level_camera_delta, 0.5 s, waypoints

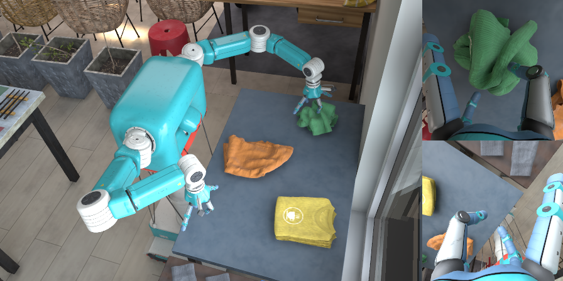R -166 1132 719, 0 100 -1, -83 1 56, 30, tips 0 -21 123, 97 0 108, 0 22 123, -93 0 111. L 314 1282 1320, 6 100 -3, 42 -5 -90, 70, tips 0 42 123, 96 0 109, 0 -42 123, -96 0 109. Base. Camera 1369, -9 74 67, 99 12 0

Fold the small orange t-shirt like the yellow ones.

R597527680503557500501t500500500i500500500m500501500r496500496 L494441500500492502499t500501500i499500501m500500500r501500501
